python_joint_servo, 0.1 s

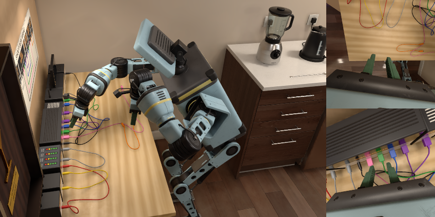R joints 124 4 -89 63 66 -81 67, 688 -8 101, 45 -5 -89, -12 -99 0, 34. L joints 148 58 -71 113 115 -115 50, 410 287 320, 13 -3 -99, -22 -98 0, 31. Torso joints 332. Base. Camera 566 1364 1184, -20 -78 -59, -97 22 5
right.servo_j([2.160, 0.070, -1.545, 1.098, 1.154, -1.416, 1.176])
right.gripper.move(0.034)
left.servo_j([2.574, 1.014, -1.239, 1.971, 2.007, -2.005, 0.873])
left.gripper.move(0.031)
torso.move(0.332)
base.move(0.000, 0.000, 0.000)

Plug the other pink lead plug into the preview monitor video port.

right.servo_j([2.182, 0.227, -1.569, 1.345, 1.182, -1.511, 1.397])
left.servo_j([2.572, 1.015, -1.240, 1.973, 2.005, -2.003, 0.874])
torso.move(0.334)
